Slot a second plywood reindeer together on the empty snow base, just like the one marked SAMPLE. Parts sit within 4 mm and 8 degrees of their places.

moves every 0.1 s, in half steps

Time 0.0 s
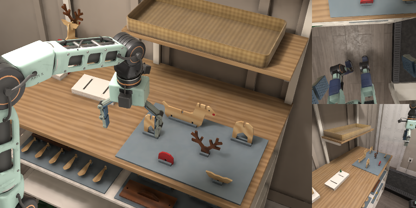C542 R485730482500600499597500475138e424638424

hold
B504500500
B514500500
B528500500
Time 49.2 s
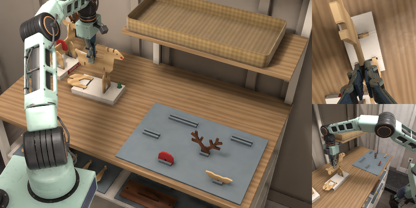C542 R439770625499600500460500408005e416685541

R512478478
R526464454502500498500e485448467
R543458430
R564458412502502498500
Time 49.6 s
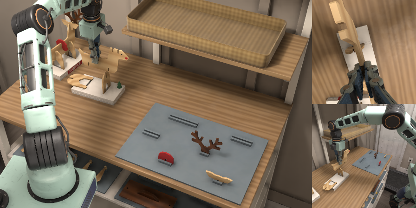C542 R445764616500600502460502409005e414674534

R583466407
R596486413500502498500
R605504425501502496500
R613522437503502496500
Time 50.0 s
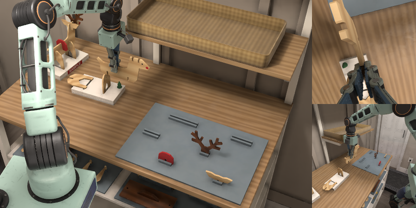C542 R468761595501600505458505409005e420661524

R618532450503502496500
R621538456503502496500
R621538456505502497500e554514516
R619542456505502497500e558516514
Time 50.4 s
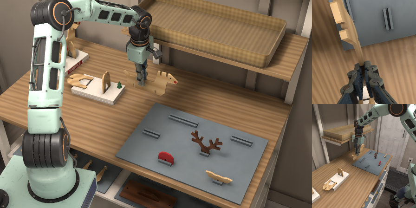C542 R490768586502600507457507410005e431662525

R619548456505504497500e566522516
R614560465
R606570472503502496500
R591574481505502497500
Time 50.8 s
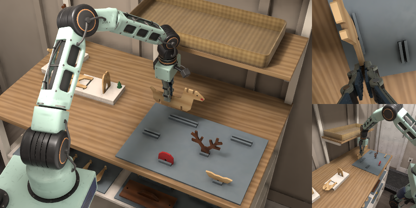C542 R515781578503600509456509411005e447669529

R573574488
R548558494
R520538500
R504516501
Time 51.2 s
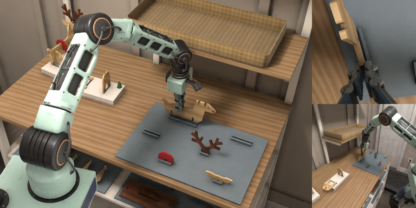C542 R526794576504599511455511411005e457678532

R500504502500500498500
hold
hold
R500500500
R500504498
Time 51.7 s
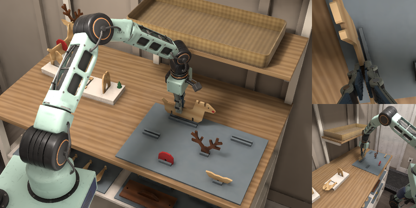C542 R526794576505599511455512411005e457678533

R500510498
R500512498
R500512500
R500510500
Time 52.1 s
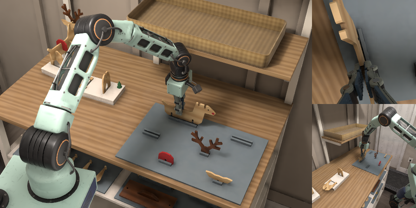C542 R526797576504599511455511411005e458679533

R500504498
R499504496
R497504493
R497504493
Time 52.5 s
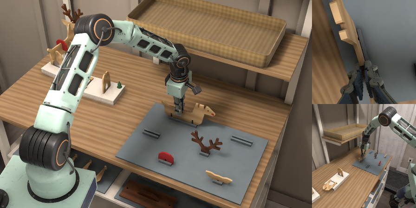C542 R526797575505599511455512411005e458679533

R500506500496500501500
R502508502491500505500
R501510504491500505500
R502508502493500503500
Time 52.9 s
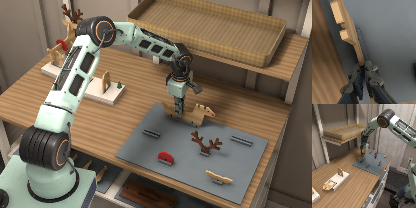C542 R526799576502600507455507411005e459682535

R502506502
R502506502
hold
hold
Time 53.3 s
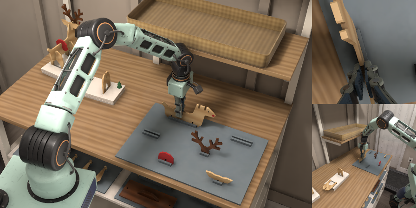C542 R527799576502600505455505411005e459684535

R500502502500500500522
hold
R500502500
hold
